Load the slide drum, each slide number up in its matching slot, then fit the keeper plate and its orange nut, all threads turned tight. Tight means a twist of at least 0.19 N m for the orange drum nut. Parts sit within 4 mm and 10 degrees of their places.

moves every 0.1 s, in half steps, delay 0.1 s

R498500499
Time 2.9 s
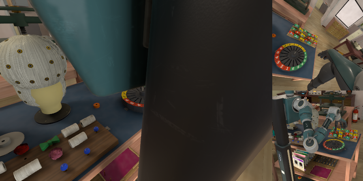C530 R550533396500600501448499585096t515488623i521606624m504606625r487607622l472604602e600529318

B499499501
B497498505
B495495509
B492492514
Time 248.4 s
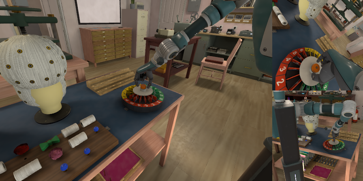C530 R512580402501600501401501517026t515519624i515576625m506544574r490540566l478539559e586467394

R498500494498426501500t500504500i500496500
R499500496500432500500e382462529
R502502493498446499500t500504500i500496500e408478518
R503500495498472501500t500499500i500496500
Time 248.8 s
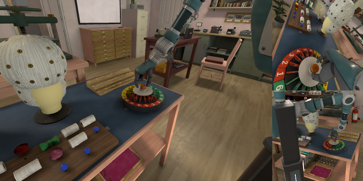C530 R511580402500600501407500464022t515521624i515572625m506544574r490540566l478539559e562457400

Ri500496500
Ri500496500
Ri499496500
R499500498i499496500
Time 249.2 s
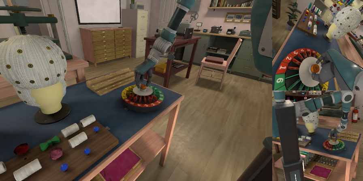C530 R512580401500600500409500458021t515520624i516568625m506544574r490540566l478539559e561457400

Ri500495500
Ri500495500
Ri501495500
Ri500497500
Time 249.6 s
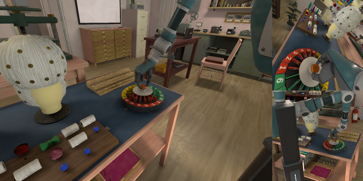C530 R512580401500600500409500458019t515520624i515563626m506544574r490540566l478539559e561457400

Rt501506499i501495498m500500499
R500500500500502500500t501513498i502489496m500500497r500500497l501501498
R500500500500522500500t501511498
R500498500502546499500i501490497m500500497l501501497
R500498500502556499500t500510498m500500497r499500497
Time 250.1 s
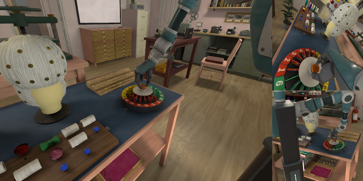C530 R511580401500600501404500473016t516522624i516562625m506544571r491540563l479540557e566458400

R502498499500554500500m500500497l500500498
R502498499500552500500m500500497r500500497l500500498
R501498498500552500500
R501498496500556500500m500500497r500501497l500501498e611602444
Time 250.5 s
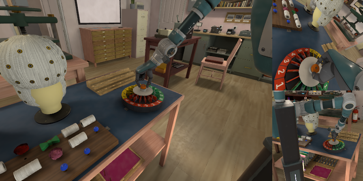C530 R512580401500600500401500513015t515523624i515562625m506544568r490540560l479540555e589470393

R499500496500562500500i502489497m500500497l500501498e586604442
R499500498500570500500t502512498i502485495m500500497r500501497l500501498e565610440
R499500498500580500500t503514497i503483494m500500497r500501498l500501498e543612443
R498500499502584499500t502507499i502490497m500500499r500500499l500500499e510590468
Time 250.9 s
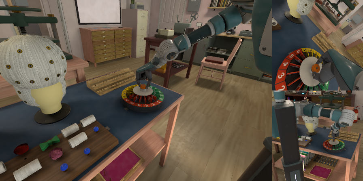C530 R512580401500600499420501560014t514524624i515563625m506544565r490541557l478541552e605493379

R498498499502576499500t500499500i500499500m500500501r500500501l500500501
R498498499502556499500t500498500i500501500e493576475
R498498499502528499500t500498500m500500502
Rt501497500i500501500
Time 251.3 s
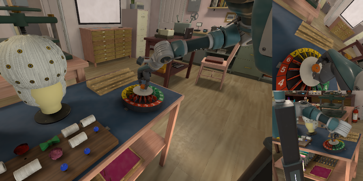C530 R512580401500600500450500587017t513522624i515566626m507544565r490541558l478541553e605508374

Rt500497500i500501500
R498500501499500498500t501494500i500509499m500500502r500500502l500500502
Rt501496500i500510499m500501504r500499504
Rt501499501i500507500l501498503
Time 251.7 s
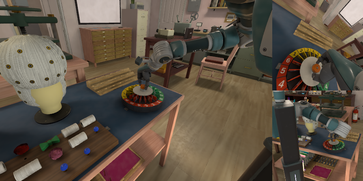C530 R512580401501600499451501587026t514517624i515573625m507544568r490541560l478541554e604507375

Rm500500505r500500504l501498503
R498498499502488501500m500499504r500501503l500499502
R498498499502464501500m500499504r500500502l500500502e495424536
R499500498500440500500r500500502l500500502
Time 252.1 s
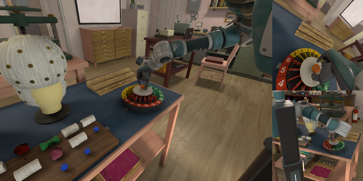C530 R512580401500600501441499581026t514518625i515575626m507544573r490541564l478540557e604501378

R499500496498422499500
R499500496498412501500e458384552
R499498496500410500500r500499501l500500501e434390555
R498496499501416502500
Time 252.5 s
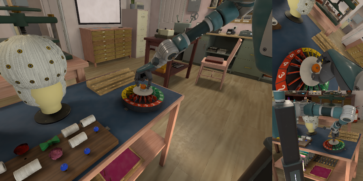C530 R512580401501600500405501532026t514518625i515575626m507544574r490541565l478539559e595476389

R496496499501424502500
R497500497500430500500t501501500i500499500e370426549
R498500494500432500500t501506500i500495500e369442537
R500500494498436501500
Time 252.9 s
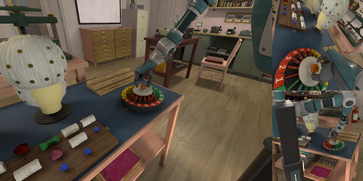C530 R511579402500600501402500478024t515519625i515574626m507544574r490540566l478539560e570458399

R502502493498454499500t500506500i500494500
R503500495499478498500t500500499i500494500e465500507
R501500498500494500500i500494500
Ri500494500
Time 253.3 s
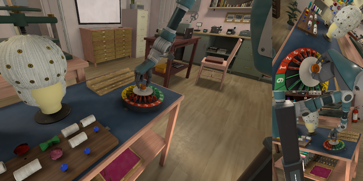C530 R512580401500600500409500457019t516521624i515566626m507544574r490540566l478539560e560456401

Ri500494500
Ri500494500
Rt499502500i500497499
R500498500500518500500t500511498i502489496m500500498r500501498l501500499
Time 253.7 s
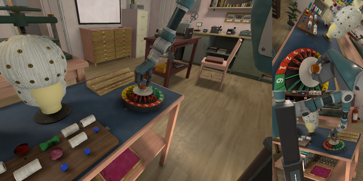C530 R511580401500600500409500458018t516520624i515562626m507544574r490540566l478539560e560457401

R500498500500542500500t501520496i503482493m500500497r500500497l501500497
R500498500501554502500t502524494i504479491
R502498499502554501500t502520496i503483494m500500497r500500497
R502498499502550499500t502513498i502489497m500500497r500500497l501500498
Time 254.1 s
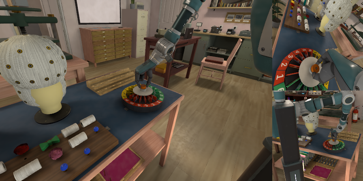C530 R512580402500600501400500491014t514523624i516561625m507544571r491540563l479539557e575461398

R501498498500548500500t502510498i500491497m500500497l501500498
R499498498500552500500i501489497m500500497r500500497l500500498e612594448
R499500496500558500500m500500497l500500498
R499500496500562500500t503511498i502486496m500500497r499500497l500500498e573608439
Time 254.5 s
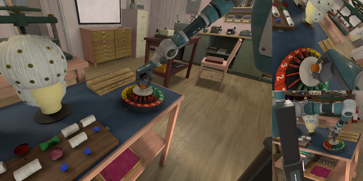C530 R512580401500600500405500530015t514524624i516562626m507544567r491540560l479540554e599480386

R499500496500572500500t503514497i502484494m500500497r499501497l500501498e547608442
R498500499499584498500t504511498i502485495r500501498e522598457
R498500499500582500500t501504499i501494498m500500501r500500501l501500500e498578478
R498500499502568499500t500499500i500501500l500499501e489576480
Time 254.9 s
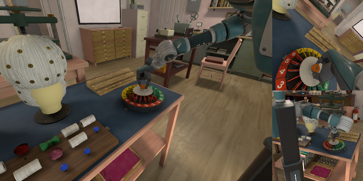C530 R512580402500600499436501576014t513524624i515563626m507544565r490540558l479540552e605500377

R498498499502542499500t500498500
Rt501498500i500502500r500500501
Rt500497500i500502500
Rt500495500i500505500m500500501r500500501l501500501
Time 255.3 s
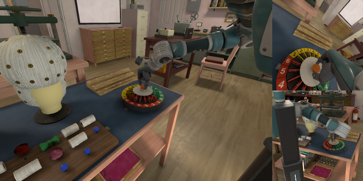C530 R512580401500600500451500587018t513522624i515566626m507544567r490540559l478539553e604508374

Rt501493501i500511500m500499503r500500502l501500503
Rt502496501i500509500m500498504l500500504
Rt502499500m499500506r500500502
Rt501502500i500501500r500500502l500500503
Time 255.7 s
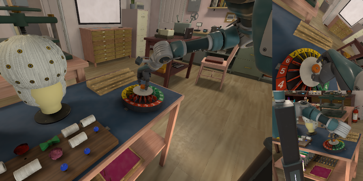C530 R512580401500600500451500587027t515516625i515575626m507542571r490540561l478539557e604507375

R499500498500482500500r500500502e497460521
R499500496500456500500r500500502e491408546
R497500497500434500500t500501500m500500501r500500502l500500501
R497498497500418500500r500500502
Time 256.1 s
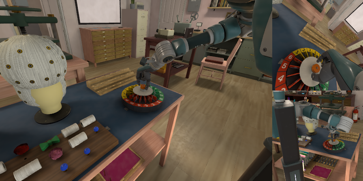C530 R512580401500600500428500570026t515518625i515576626m506544573r490540564l479539559e603492382

R498498494500412500500e450386554
R499498496500410500500r500500501e424390557
R498498499500418500500
R496498499501426502500e372408556
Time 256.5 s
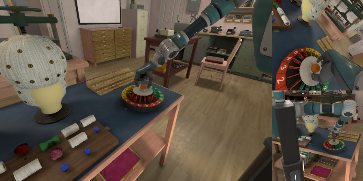C530 R512580402501600501401501513026t515519624i515576626m506543574r490540565l478539559e588468393

R497500495498430501500t500502500i500496500
R499500496498434501500t500505500i500493500
R502502493499438498500t500505500e400476520
R505500495500460500500t500505500i500493500
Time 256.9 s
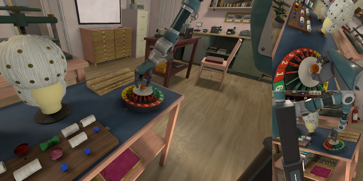C530 R511580402500600501407501464020t515521625i515570626m506543574r490540566l478539559e563457400

R503500495t500499500i500493500
Ri500493500
R501500498500500500500i500492500
Ri501493500
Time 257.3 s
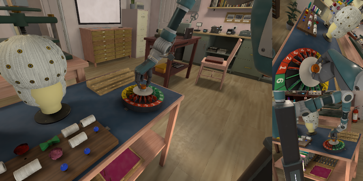C530 R512580401500600500409500458017t515521625i515563626m506543574r490540566l478539559e561457401

Rt500503500i500496499
R500498500500504500500t501511498i502489496m500500499r500501499l501500499
R500498500500524500500t501520495i503482492m500500497r500500497l501500497
R500498500502548499500t502524493i504476490
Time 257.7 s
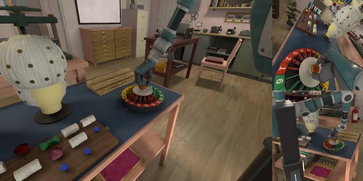C530 R511580401500600500407500464014t515522624i516560626m506544573r491540564l479539558e563457400

R500498500502556499500i504478490m500500497r500500497
R502498499500552500500t502524493i502477490m500500497r500500497l500500498
R501498498500550500500t504523494i497477490m500500497l501500498
R500496494500550500500t509522494i493477490m500500497r500500497l501501498
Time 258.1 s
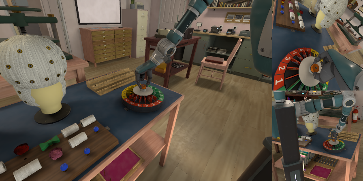C530 R512580402501600500400501503010t509526623i529557625m506544569r491540561l479539555e582465396

R500496494500554500500t513522494i492477489m500500497r499500497l500501498e613600443
R501498496500558500500e589604439
R499500498500566500500t511523494i501476490m500500497r499501498l500500498e567606439
R501500496500578500500i504477491m500500497l500501498e546610440
